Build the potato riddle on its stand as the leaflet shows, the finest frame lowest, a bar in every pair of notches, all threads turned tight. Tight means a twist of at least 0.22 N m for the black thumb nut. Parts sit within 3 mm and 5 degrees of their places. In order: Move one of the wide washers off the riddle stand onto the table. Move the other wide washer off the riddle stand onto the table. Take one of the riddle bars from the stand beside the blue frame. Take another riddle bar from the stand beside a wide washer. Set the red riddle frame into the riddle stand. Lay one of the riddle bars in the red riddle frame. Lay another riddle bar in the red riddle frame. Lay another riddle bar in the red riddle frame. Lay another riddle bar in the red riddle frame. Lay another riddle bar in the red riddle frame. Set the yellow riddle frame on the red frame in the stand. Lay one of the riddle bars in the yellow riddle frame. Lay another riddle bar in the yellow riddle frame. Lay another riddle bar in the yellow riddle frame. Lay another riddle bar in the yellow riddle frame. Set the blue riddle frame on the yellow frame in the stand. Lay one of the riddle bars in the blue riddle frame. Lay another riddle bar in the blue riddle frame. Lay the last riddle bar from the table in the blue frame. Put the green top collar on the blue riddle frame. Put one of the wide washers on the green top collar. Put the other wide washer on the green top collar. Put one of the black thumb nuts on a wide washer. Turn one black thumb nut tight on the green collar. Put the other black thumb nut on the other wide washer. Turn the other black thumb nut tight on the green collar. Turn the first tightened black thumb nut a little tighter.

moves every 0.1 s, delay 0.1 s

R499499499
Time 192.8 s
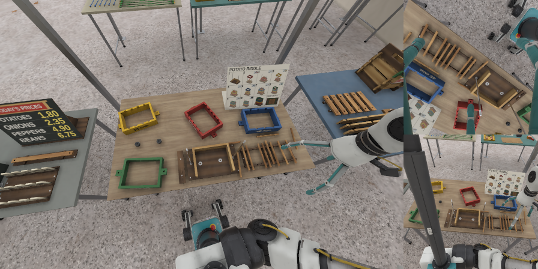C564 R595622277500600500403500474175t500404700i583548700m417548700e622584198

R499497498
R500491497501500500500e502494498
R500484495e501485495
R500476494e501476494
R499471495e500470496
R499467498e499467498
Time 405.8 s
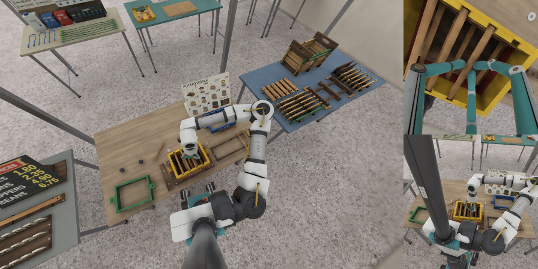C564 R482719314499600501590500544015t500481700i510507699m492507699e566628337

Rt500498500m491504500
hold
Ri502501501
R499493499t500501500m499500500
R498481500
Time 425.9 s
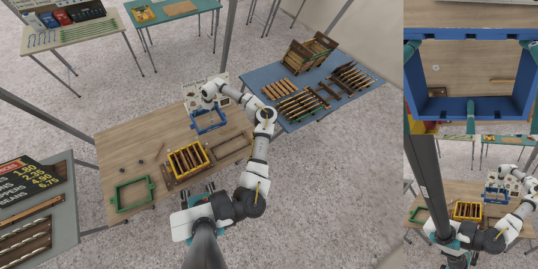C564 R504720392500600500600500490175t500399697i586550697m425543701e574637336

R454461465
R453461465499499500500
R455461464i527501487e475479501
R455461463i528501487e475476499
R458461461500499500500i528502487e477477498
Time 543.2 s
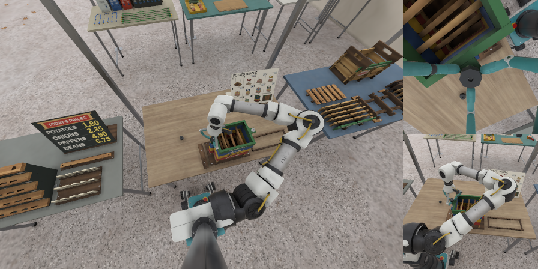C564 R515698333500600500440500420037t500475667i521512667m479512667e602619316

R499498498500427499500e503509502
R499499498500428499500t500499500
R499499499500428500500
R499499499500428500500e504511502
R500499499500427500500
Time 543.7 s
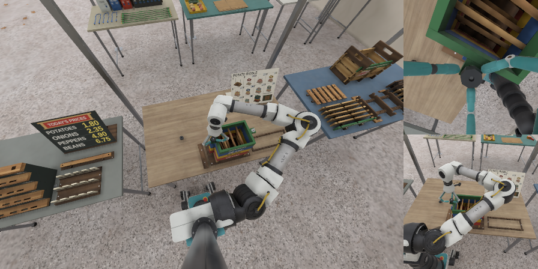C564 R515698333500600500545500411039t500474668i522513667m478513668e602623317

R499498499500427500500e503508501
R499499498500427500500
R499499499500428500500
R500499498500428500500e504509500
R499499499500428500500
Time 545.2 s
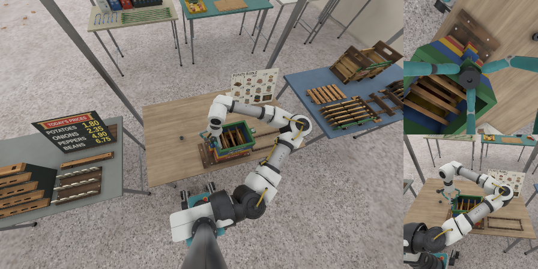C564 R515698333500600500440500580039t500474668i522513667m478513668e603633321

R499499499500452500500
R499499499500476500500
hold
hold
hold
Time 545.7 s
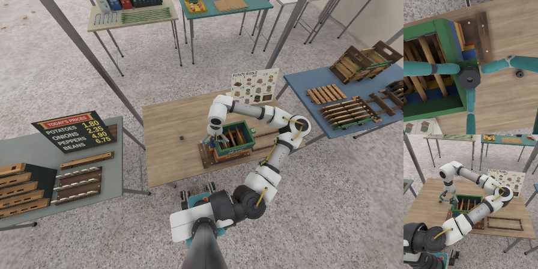C564 R515698333500600500412500548039t500474668i522513667m478513668e603634321

R499499498500498499500t500503500i498499500m502498500
Rt500505500i496498500m504497500
R499499499500502500500t500505500i496498500m504497500
R499499499501512500500t500505500i496498500m505498500
R499498499501532500500t500500499i496497500m505498500e505496496
R499498499500553500500t500503498i497498498m503498498
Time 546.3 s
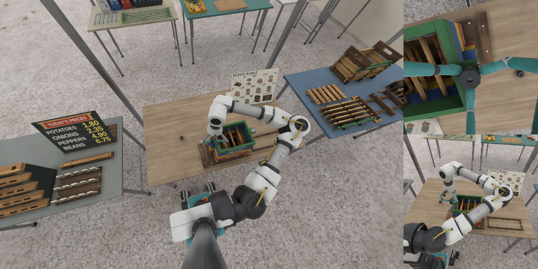C564 R515698333500600500416500554029t500479668i518511668m482511668e602633321

R499499498500566500500t500508496i491496495m507494495
R499499498500571500500t500513493i486494491m512491491e503494496
R499499498500572500500i486493492m513490491
R499498498500573500500
R499498498500573500500e505494495
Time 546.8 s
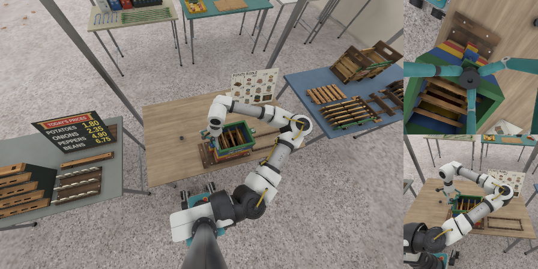C564 R515698333500600500499500600026t500480666i516510666m483511667e602631320

R499498498501573500500
R499497498501573500500
R499497498501573500500e503493495
R498497498500573500500
R498497498500572500500
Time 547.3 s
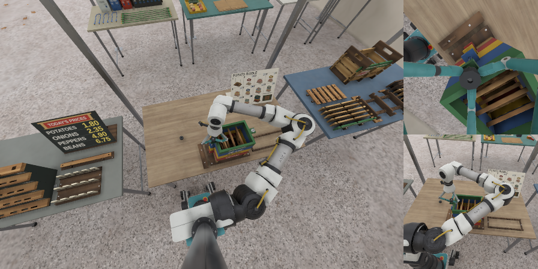C564 R515698333500600500589500545026t500480666i516510666m484511667e602627319

R498498498500572500500e502494496
R498497498501573500500t500510495m512488492
R498497498501573499500
R497497498500573500500e502492495
R497497498500572500500
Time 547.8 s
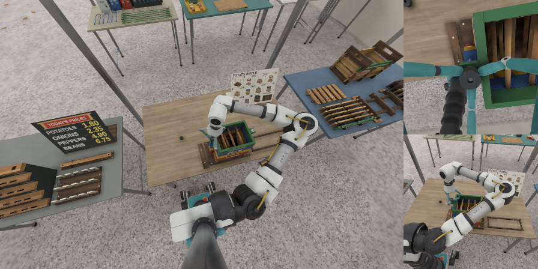C564 R515698333500600500580500440026t500480666i517510666m484511667e602624318

R497497498500573500500
R497497499500573499500e500491496
R497497499500573499500
R497497499501572499500
R497497499501572500500e502491494
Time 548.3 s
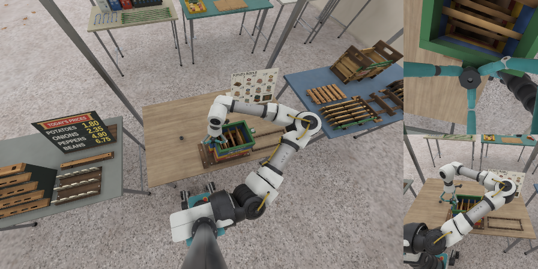C564 R515698333500600500482500402026t500480666i517510667m484511667e601620316

R498497500501573500500
R498497500500573500500m510488492
R498497500500573500500e501490494
R498497500500569500500
R499497500500548500500
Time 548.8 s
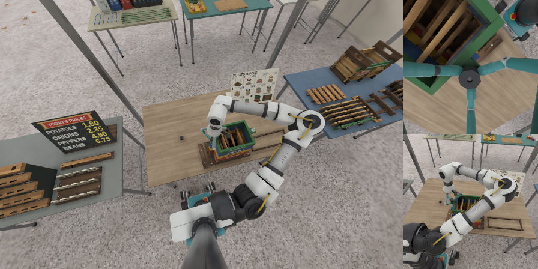C564 R515698333500600500404500472026t500480666i517509666m484510667e600614314

R499497499500525500500
hold
hold
Rt500509496i489495494m509490493
Rt500506498i494497497m505493496
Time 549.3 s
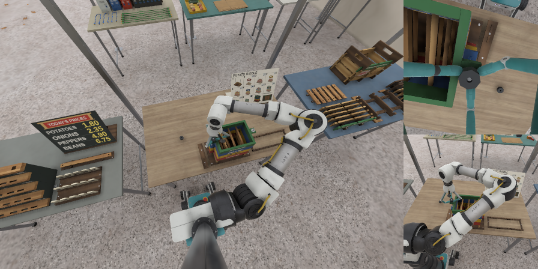C564 R515698333500600500400500504026t500479667i516509666m483510667e601614314

R499498499500501500500t500502499i498499499m502498499
R499499499t500500499i501500500m501500500
R499500499500497500500t500499500m500501500
R500500499500489500500t500499499i501501499m499500499
R500500499500468500500t500498500i501501500m498501500e504507500
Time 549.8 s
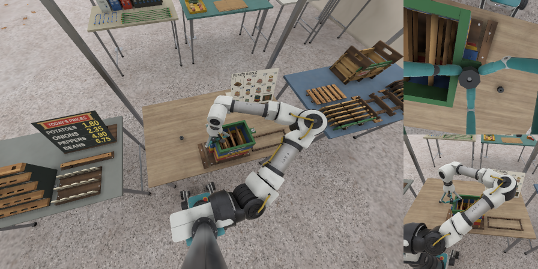C564 R515698333500600500400500502030t500477667i518510667m482511668e601614314

R499499499500448500500t500497500i503502500m497501500
R499499499500433500500t500497500
R499499499500429500500t500499500m498501500e505513503
R500499499500428500500i502501500m498501500
R499499498500427500500
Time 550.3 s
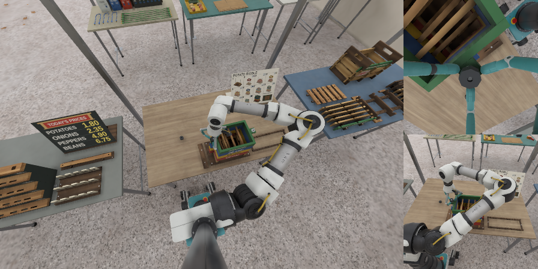C564 R515699333500600500432500427037t500474667i521512667m479512667e602618316

R499499498500427500500e503510502
R499499498501427499500t500500501
R499498499501428500500
R499499498500427500500
R499499499500427500500e504510501
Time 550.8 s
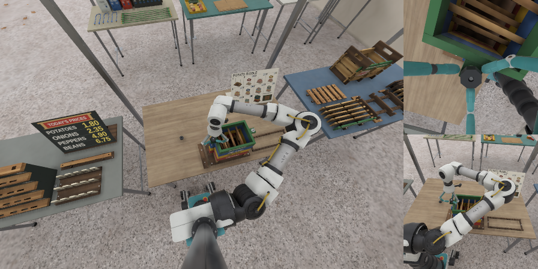C564 R515698333500600500535500406039t500474668i522513667m478513668e602623318

R499499499500427500500
R499498499500428500500
R499499498500428500500e504510501
R500499499500428500500
R499499499500427500500
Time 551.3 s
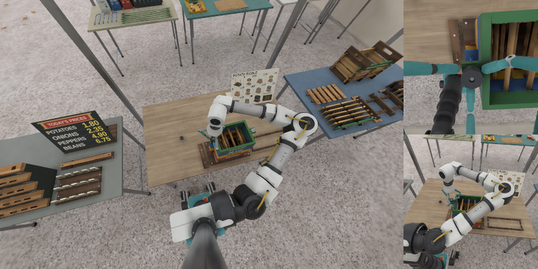C564 R515698333500600500599500490039t500474668i522513667m478513668e602626318

R499499499500427500500e504510501
R499499499500427500500
R499499499500428500500
R499499498500428500500e504508500
R499499499500427500500
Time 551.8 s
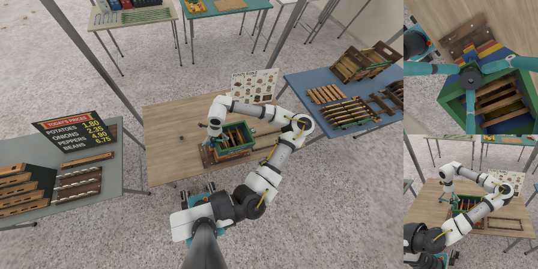C564 R515699333500600500554500584039t500474668i522513667m478513668e602630320

R499499498500427500500
R499499498500427500500e503508500
R499499499500427500500
R500498499500427500500
R500499499500432500500e503506499
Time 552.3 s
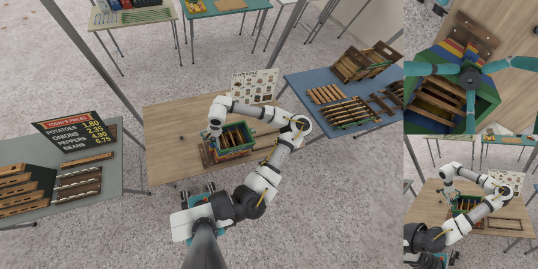C564 R515698333500600500448500585039t500474668i522513667m478513668e603633321

R499499499500452500500
R499499498
hold
hold
hold
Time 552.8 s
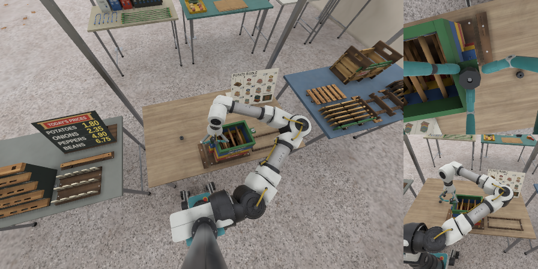C564 R515699333500600500412500547039t500474668i522513667m478513668e603633321

R499499499500498500500t500505500i496498500m504498500
hold
R499499499500502500500t500505500i496498501m504498500
R499499499501512500500t500500499i496497500m504498500
R498499499501532500500i496497500m500500499
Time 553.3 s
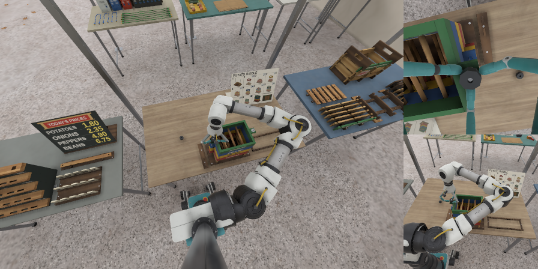C564 R515699333500600500413500550030t500478668i518510668m482511668e603634321

R498499499500553500500t500502499i499500499m501499499
R499499498500566500500t500507497i495499497m505496497e502496497
R500499499500571500500t500511495i490496494m511492494
R500498499500572500500t500513493i486493492m515490491e504493495
R499498499500573500500m514490492
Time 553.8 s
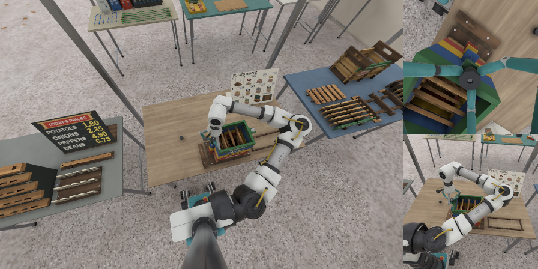C564 R515699333500600500488500599026t500481666i517509666m483511667e602632321

R499498498500573500500t500511495i486494493e504492495
R499498498500573500500i486495493
R499498498500573500500t500510495m514489492
R499498498500573500500e503495496
R499498497501573500500
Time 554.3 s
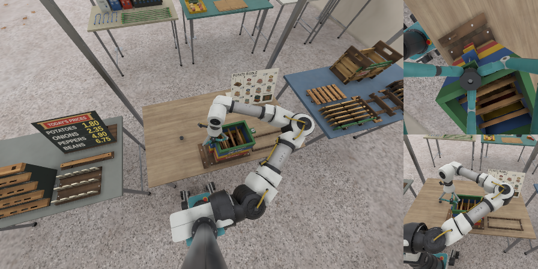C564 R515699333500600500584500555026t500481666i516509666m483512667e602628319

R499497497501573500500e503493495
R499497497501573500500
R499498497500573500500e503493495
R498498497500572500500
R498497497501572500500i485495493m513488492e501491495
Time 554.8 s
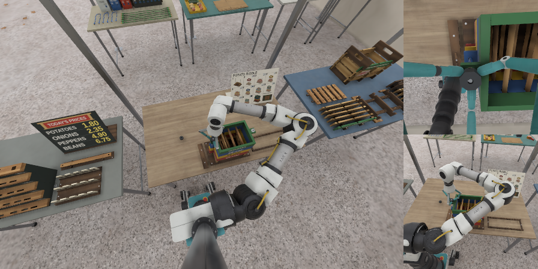C564 R515699333500600500586500449026t500481666i517509666m483512667e602625318

R498497497501573500500
R497497497501573500500e502492495
R497497497500573500500
R497497497500572500500e501491495
R496497498500573500500
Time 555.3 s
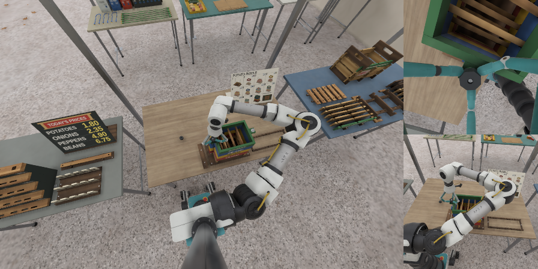C564 R515699333500600500493500400026t500481666i516509666m483511667e602621316

R496497498500573499500t500510495i485496492e500489495
R496497499500573499500e499490496
R497497499500572499500e499489495
R497497499501572500500
R497497500501569500500
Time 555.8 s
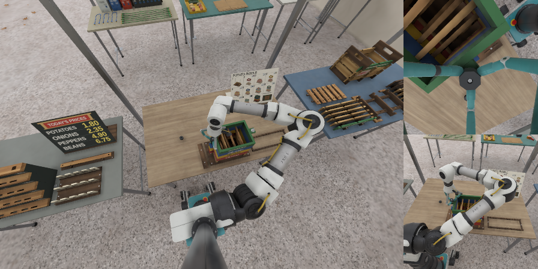C564 R515699333500600500408500461026t500480666i516509666m482510667e601616315

R497497500500548500500
R498497500500525500500
hold
Ri485497493m514490491
hold
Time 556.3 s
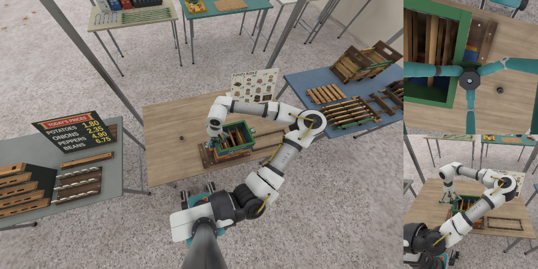C564 R515699333500600500400500504026t500480667i516509666m482510667e601615314

Rt500508497i489498495m511492494
Rt500503499i496499498m504497498
Rt500499500i501500500m500500501
Rm499500500
Rt500498499i501501499m499501499
Rt500498499i501501499m498501499
Rt500495500i505504500m496502500
Rt500495500i505504500
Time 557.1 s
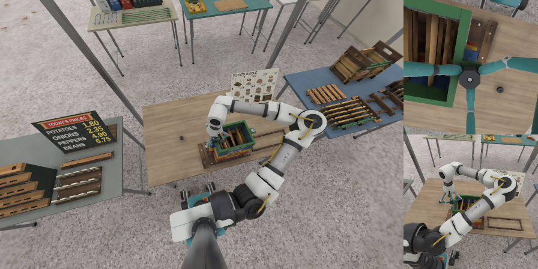C564 R515699333500600500400500504033t500476667i519510667m480512667e601614314

Rt500498501i504503501
hold
R499497498
R498487498500497500500i500499500
R495477498500492500500e499492496
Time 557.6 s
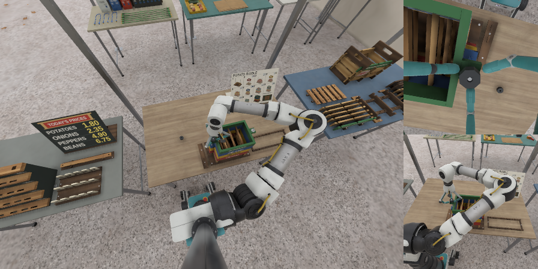C564 R515697333500600500400500503041t500473668i524514667m477513667e601614314

R483477498500481500500
R472485498500471499500
R465494497500464499500
R465498498500461500500
R468499497500460501500
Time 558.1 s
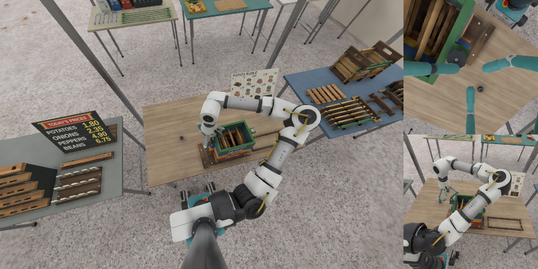C564 R505692333501600500408501461040t500473668i524513667m477513667e591610319

R470499497500460501500e478501513
R472499497500461500500
R472499497500461500500
R473499497500461500500
R474499497500460501500
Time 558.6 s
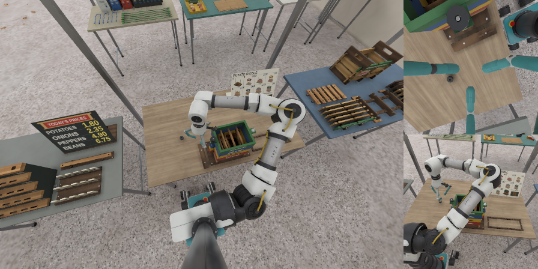C564 R493691332501600500446500416040t500473668i524513667m477513667e580610325

R474499498501460501500
R474499497501461500500
R473499497501461500500e477504510
R472499497500461500500e477503509
R471499497500460500500e476507510
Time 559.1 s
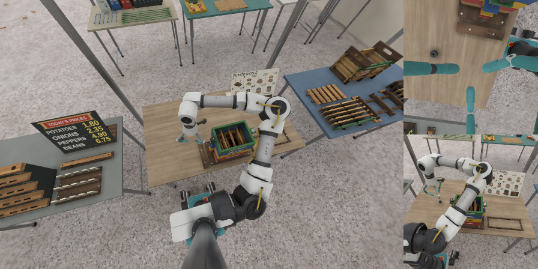C564 R481692331500600500504500400040t500473668i524513667m477513667e569613330

R470499497500460500500e475508510
R468499497500461500500e472509510
R466499497500462500500e470506508
R466499497500467501500
R469499497500473501500
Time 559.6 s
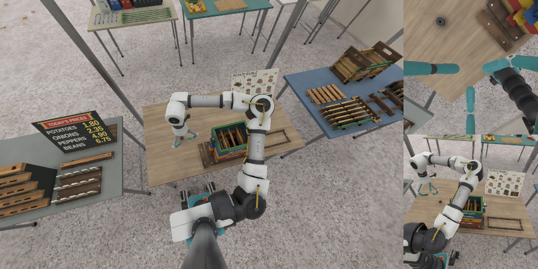C564 R467692331501600500559499419040t500473668i524513667m477513667e555615334

R480499498500483501500
hold
hold
R499499498501500500500
R499499498
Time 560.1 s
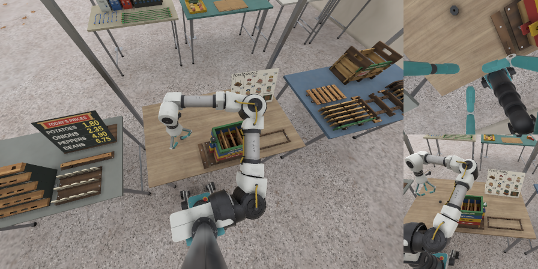C564 R463692331500600500570500429040t500473668i524513667m477513667e551616335

hold
B500501499
B501501491
B504502477
B507502461
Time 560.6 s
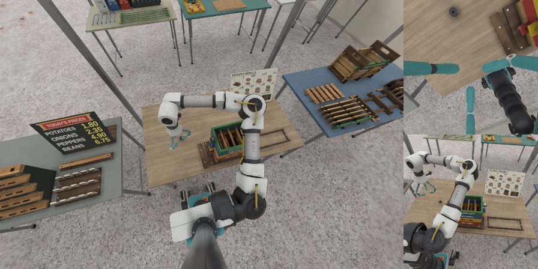C564 R463692331500600500570500429040t500473668i524513667m477513667e551616335

B509503447
B511503436
B512503430
B512503429
B512504433
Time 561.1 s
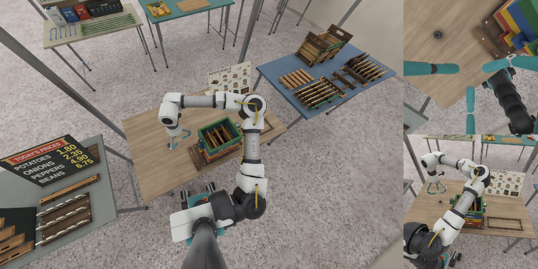C564 R463692330500600500570500429040t500473668i524513667m477513667e551616335

B510503440
B508503452
B505502467
B503501484
hold
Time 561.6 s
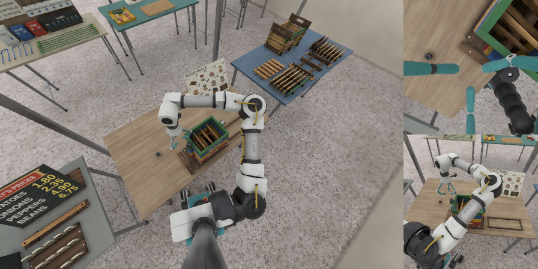C564 R463692330500600500570500429040t500473668i524513667m477513667e551616335

hold
hold
R492508498500494500500
R484518498500487500500
R474529498500478500500
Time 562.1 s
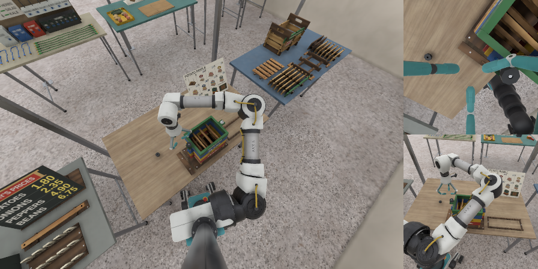C564 R460694330500600500575500433040t500473668i524513667m477513667e548618336

R469533499500471500500
R468535498500466500500
R470534498500463500500
R472532497501463500500
R474530498501463501500
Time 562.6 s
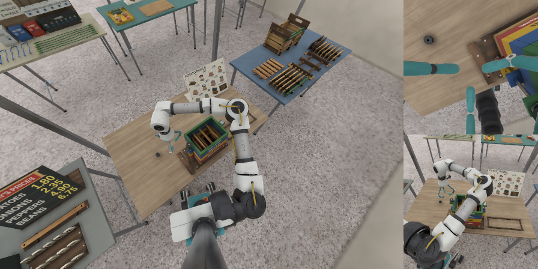C564 R448709330501600500597499478040t500473668i524513667m477513667e535628339

R474528498501463501500
R475527498500462501500
R475527498500462500500e476519499
R476527498500463500500
R476527498500463500500
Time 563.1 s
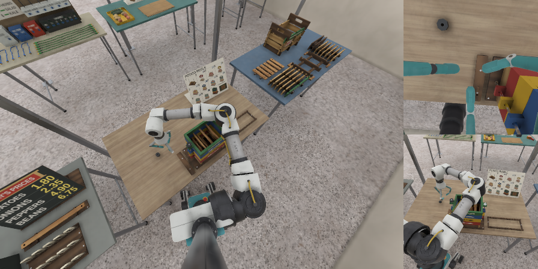C564 R437722330501600500594499534040t500473668i524513667m477513667e524637339

R477527498500463501500
R476527498500462501500
R476527499501462501500
R474529498501462500500
R473530498501463500500
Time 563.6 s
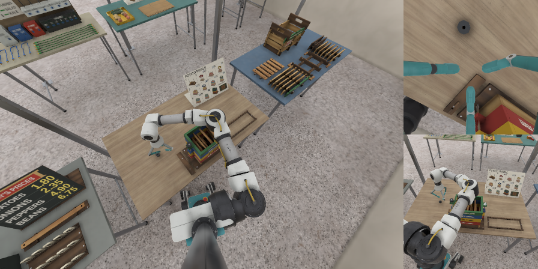C564 R427735330500600500560500580040t500473668i524513667m477513667e514647337

R471532498500463501500
R470534498500463501500
R470536498500466501500
R472536498501470500500
R480533498501479500500
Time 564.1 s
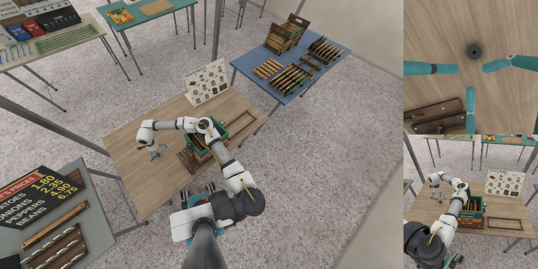C564 R414750329501600499511501599040t500473668i524513667m477513667e501658331

R489527499501488501500
R496517499
hold
R500501499
R500499499500500500500
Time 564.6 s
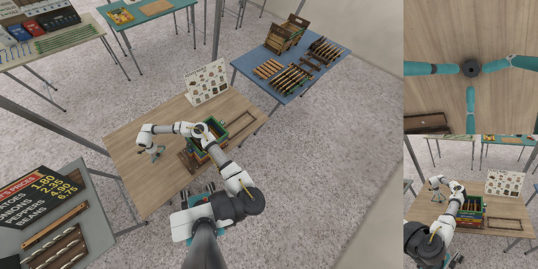C564 R411758329500600500500500600040t500473668i524513667m477513667e498663329

R501499499
R500500499
R499505499
R499512500
R499517500
R499518500
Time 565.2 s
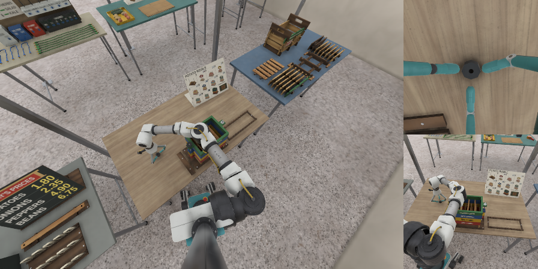C564 R411760330500600500500500600040t500473668i524513667m477513667e498665328

R499514499
R500510499
R500506499
hold
hold
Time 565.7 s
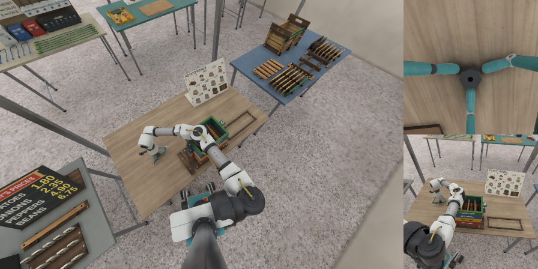C564 R411766330500600500500500600040t500473668i524513667m477513667e497668327

hold
hold
hold
R501499500
R502499500
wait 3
